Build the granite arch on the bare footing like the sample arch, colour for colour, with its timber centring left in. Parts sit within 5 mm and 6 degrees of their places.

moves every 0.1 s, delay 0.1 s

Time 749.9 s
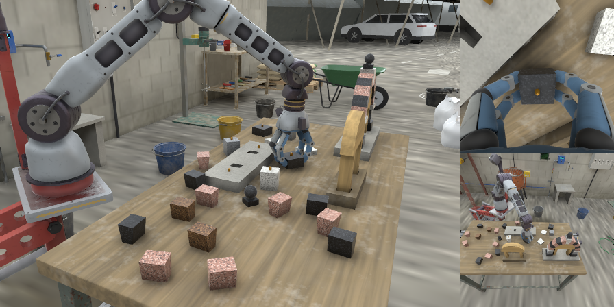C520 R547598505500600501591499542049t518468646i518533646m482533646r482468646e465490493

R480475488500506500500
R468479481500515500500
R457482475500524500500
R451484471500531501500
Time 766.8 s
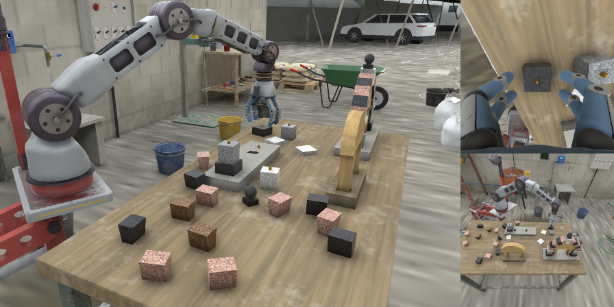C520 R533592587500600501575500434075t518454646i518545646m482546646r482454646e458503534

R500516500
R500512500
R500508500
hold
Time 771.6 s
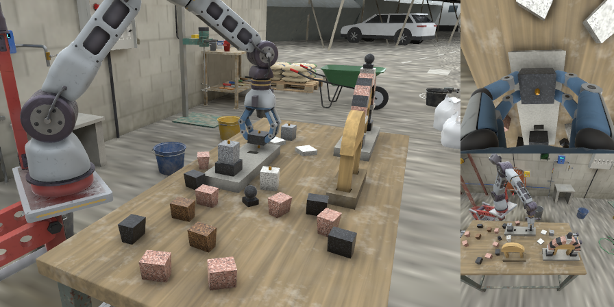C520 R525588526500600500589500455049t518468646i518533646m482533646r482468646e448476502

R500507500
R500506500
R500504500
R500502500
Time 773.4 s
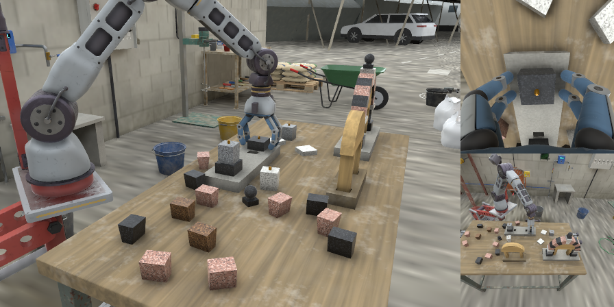C520 R525593526500600500589500455077t518454647i518546647m482546647r482454646e450478502

R500491500t500501500i500495500m500495500r500505500
R500483500t500502500m500495500r500505500
R502478503t500504500i500496500m500496500r500504500
R508480512t500504500
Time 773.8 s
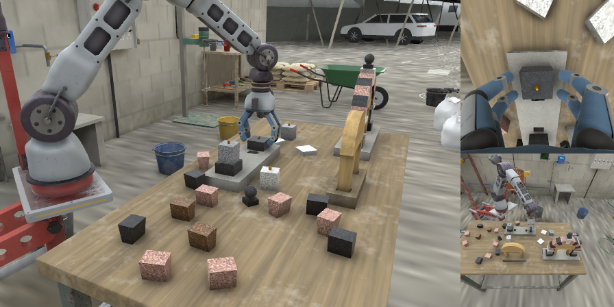C520 R525588526500600500589500455072t518455647i518542647m482542647r482458646e448477502

R516486524t500500499i500499500
R526490539t500507499i500489499m500489499r500511499
R533491549500501500500t500501500i500499500m500499500r500501500
R537492555t500505501i500494500m500494500r500506500
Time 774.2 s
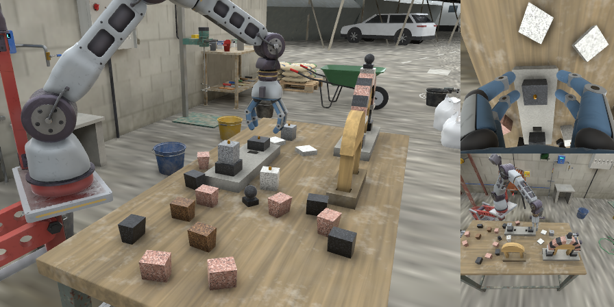C520 R533582537500600500589500455062t518459646i518537646m482537646r482463646e450479506

R536492555500502500500t500499500i500505500m500505500r500495500
R536492554
R534494551500502500500t500499500i500504500m500504500r500496500
R530498545
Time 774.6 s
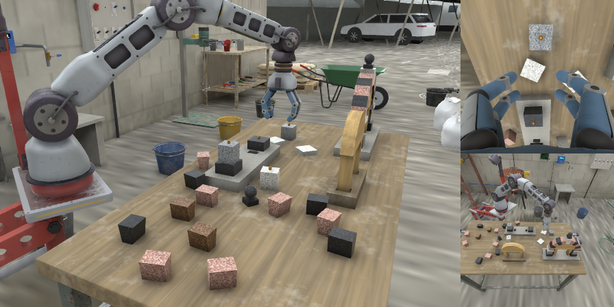C520 R547579559500600500588500453064t518460646i518539646m482539646r482461646e462496518

R524503536
R516508524
R510511513
R505509505
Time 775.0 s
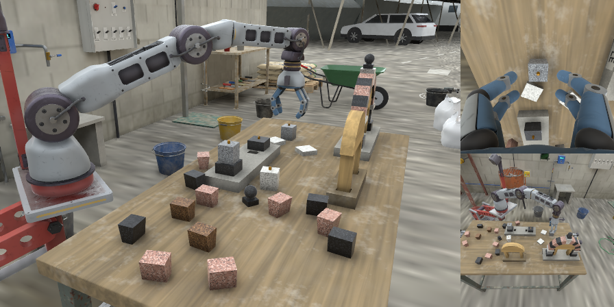C520 R555581572499600500588500452064t518460647i518540647m482540646r482460646e471519528

R502507502
hold
R500501500
hold
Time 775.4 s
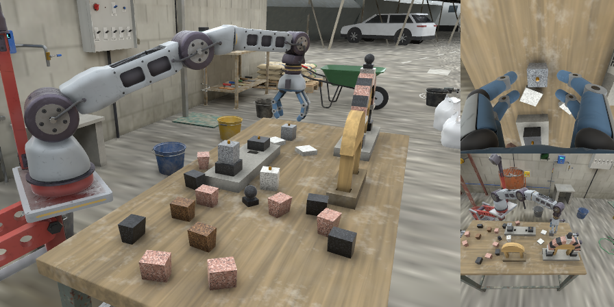C520 R556583573500600500588500452064t518460647i518540647m482540646r482460646e473523529

hold
hold
R500507500500501499500
R500514500501502499500
R499520500
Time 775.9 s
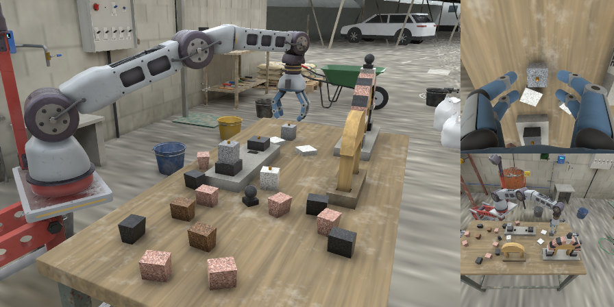C520 R556584573500600500588500452064t518460647i518540647m482540646r482460646e472522529

R500521499
R500520500
R500517500
R500513500
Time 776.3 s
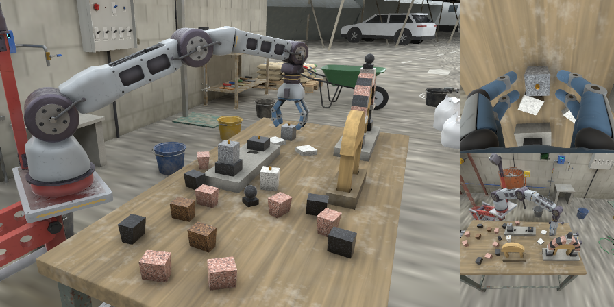C520 R556592573500600501587500451064t518460647i518540647m482540646r482460646e472521528

R500509500
hold
hold
hold
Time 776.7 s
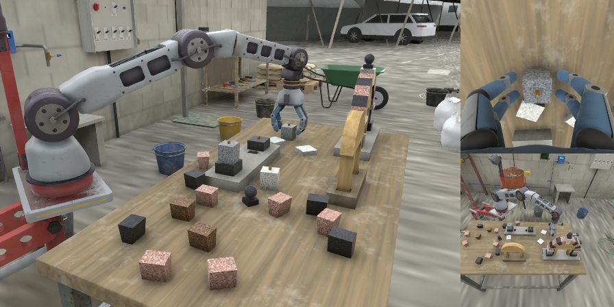C520 R556596573501600501587500451064t518460647i518540647m482540646r482460646e472522529

Rt500504500i500496500m500496500r500504500
Rt500507500i500493500m500493500r500507500
Rt500510500i500490500m500490500r500510500
Rt500511500i500489500m500489500r500511500
Rt500511500i500488500m500488500r500512500
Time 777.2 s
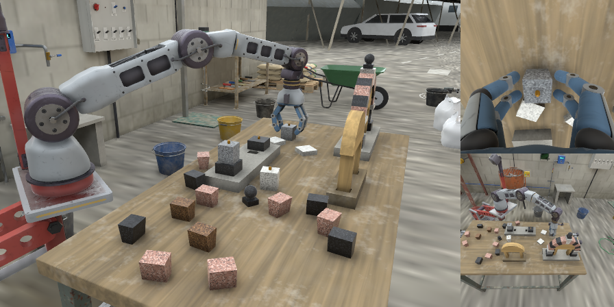C520 R556596573501600501587500451052t518466647i518535647m482535646r482465646e472522528

Rt500504499i500494499m500495499r500505499
Rt500514496i500480494m500480494r500519495
Rt500525489i500464484m500464484r500535485
Rt500532485i500455477m500456477r500544477
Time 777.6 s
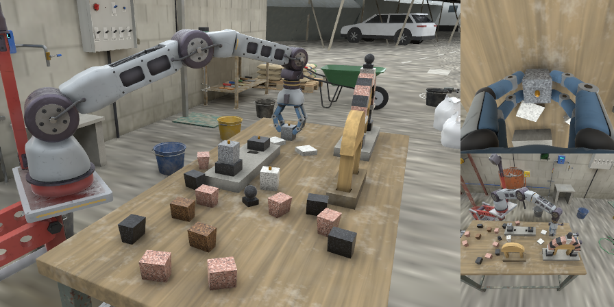C520 R556596573501600501587500451039t518473646i518528646m482528646r482473646e472522528

Rr500543478
R500498499
R500494499
R498488498t500530487r500541479
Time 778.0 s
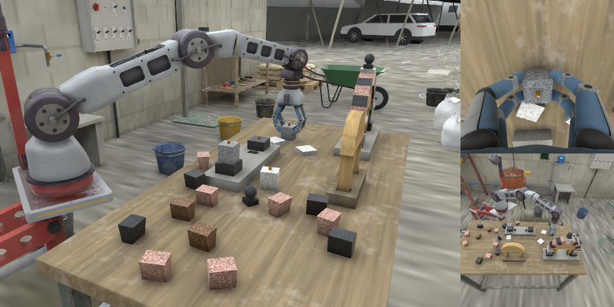C520 R556596573501600501587500451037t518474646i518527646m482527646r482474646e472522528

R496482495
R490477485
R483474473
R475473462
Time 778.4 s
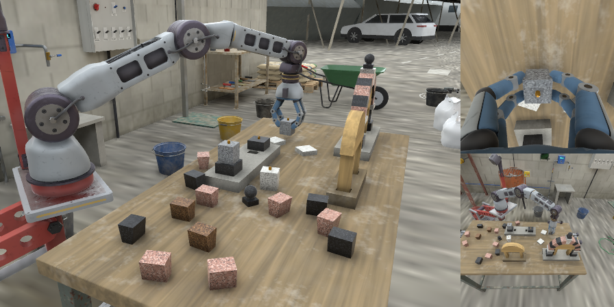C520 R553589569501600501587500451037t518474646i518527646m482527646r482474646e470515527

R471474455500499500500
R468475452500498500500
R467474451499497501500
R467474451499497501500
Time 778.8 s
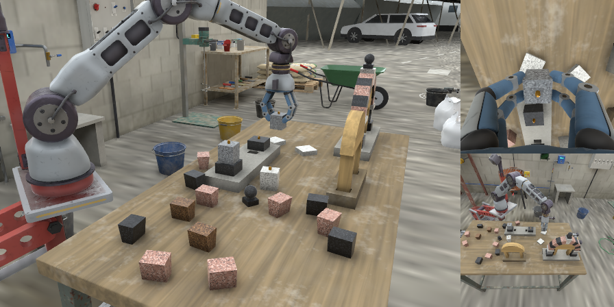C520 R542579551501600501588500452037t518474646i518527646m482527646r482474646e459492515

R467475450499498501500
R470480454
R475488462499499501500
R483497474
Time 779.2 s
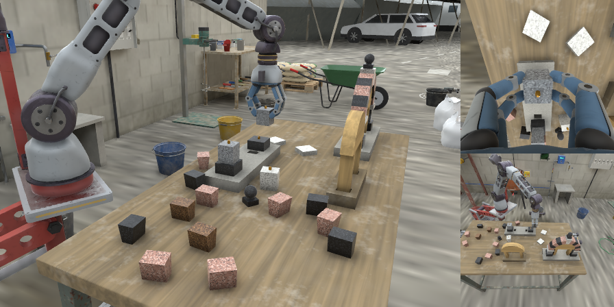C520 R529570532501600500589500455037t518474646i518527646m482527646r482474646e446475504

R490504485
R496507493
R499506498
R500504500
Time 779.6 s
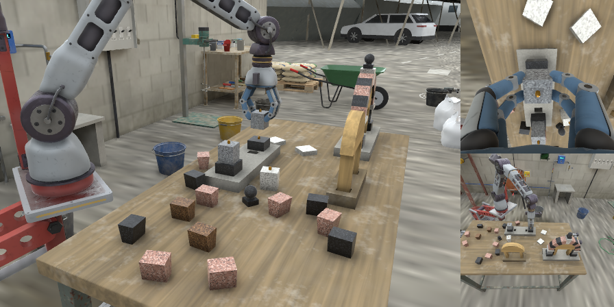C520 R525571526500600500589500455037t518474646i518527646m482527646r482474646e442472500

hold
hold
hold
hold
R499504501
